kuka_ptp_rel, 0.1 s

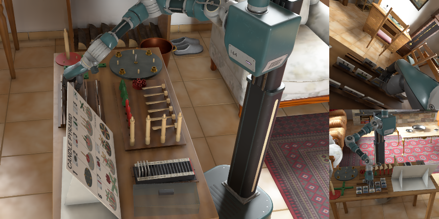R joints 41 73 -62 89 38 -46 64, 549 -478 69, 5 -4 -100, 88 -47 7, 0, tips 15 39 124, 23 52 126, 6 54 125, -10 41 64, -21 39 58. Torso joints 708. Base. Camera 1134 878 1155, -48 -61 -63, -81 59 5

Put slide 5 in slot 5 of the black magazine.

PTP_REL {A1 1.06, A2 1.35, A3 0.62, A4 2.00, A5 2.20, A6 -0.75, A7 -2.60}
SET_index({index_x 0.0, index_y -1.1, index_z -0.6})
SET_middle({middle_x 0.0, middle_y -1.0, middle_z -0.4})
SET_ring({ring_x 0.0, ring_y 0.0, ring_z -1.3})
